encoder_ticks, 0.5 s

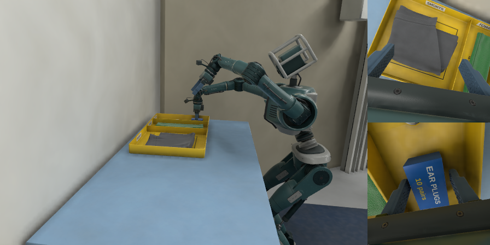R joints 102 45 -112 68 -77 80 21, 564 -352 27, 1 1 -100, -2 -100 -1, 66. L joints 129 18 -103 84 90 -82 -108, 563 62 303, 62 8 -78, 13 -99 -1, 109. Torso joints 268. Base. Camera 461 1649 555, 9 -96 -26, -99 -10 2
3205,2565,769,2824,1174,2954,2289,66,3516,2248,880,2999,3073,1114,814,109,268,0,0,2048

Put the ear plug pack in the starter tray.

3234,2566,780,2825,1180,2990,2290,66,3524,2266,884,3031,3067,1118,821,109,268,0,0,2048
